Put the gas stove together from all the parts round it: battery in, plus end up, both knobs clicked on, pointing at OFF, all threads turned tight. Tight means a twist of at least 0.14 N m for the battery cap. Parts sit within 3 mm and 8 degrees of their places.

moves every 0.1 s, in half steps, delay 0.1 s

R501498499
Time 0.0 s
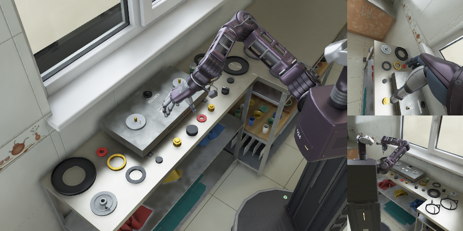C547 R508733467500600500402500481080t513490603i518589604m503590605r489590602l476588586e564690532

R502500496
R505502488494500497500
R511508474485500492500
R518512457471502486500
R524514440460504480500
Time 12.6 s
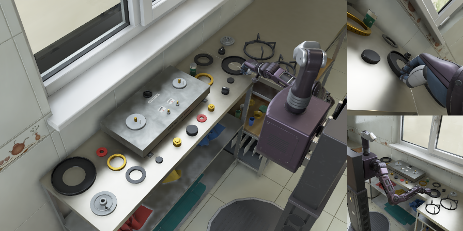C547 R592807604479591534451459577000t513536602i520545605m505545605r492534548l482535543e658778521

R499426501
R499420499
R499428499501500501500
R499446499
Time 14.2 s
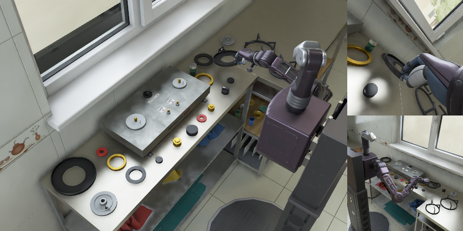C547 R576784594476591533447459574000t512537602i520545605m505545606r491536547l482535543e653774530

R412474442501488501500t507533477m498476482
R412474442500486500500
R414474443500484500500
R415474442500484500500
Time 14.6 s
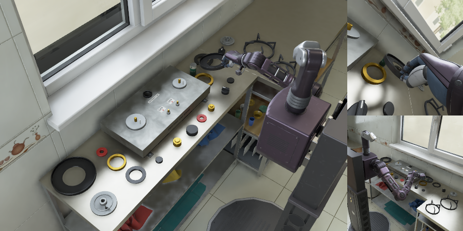C547 R559778583474591531440459569000t512537602i520545605m505545606r491536547l482535543e641777535

R414474440501486501500
R415474442501486501500
R414474440500486503500e427494520
R415476442499486501500t507531479i494476485m498475480e432482526
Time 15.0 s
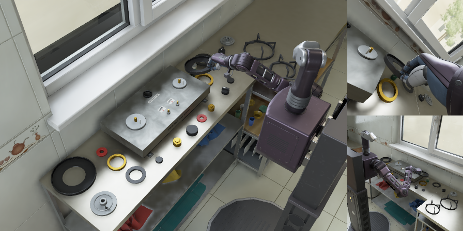C547 R542774571471591529434459563000t511538601i520546605m505546606r491536547l482535543e626778538

R416478443500488500500e433474528
R421492445500490500500e434488511
R430510450501492501500e442504493
R454528467501494501500
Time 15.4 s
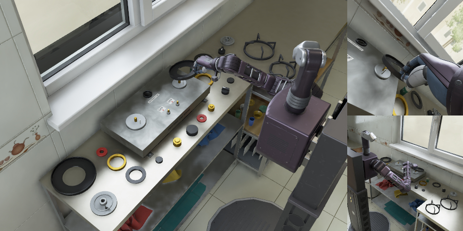C547 R525771561469591526429459558000t511538601i520546605m505546606r491536547l482535543e612776541

R480536483
R496528496499498501500t508530480m498474478
R499510496
hold
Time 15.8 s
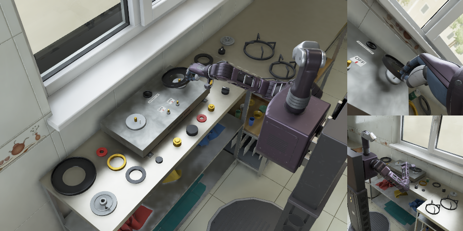C547 R521777558468591525428459556000t511538601i520546605m505546606r491536547l482535543e611778538

hold
hold
R501498499
Rt508529481m498473478
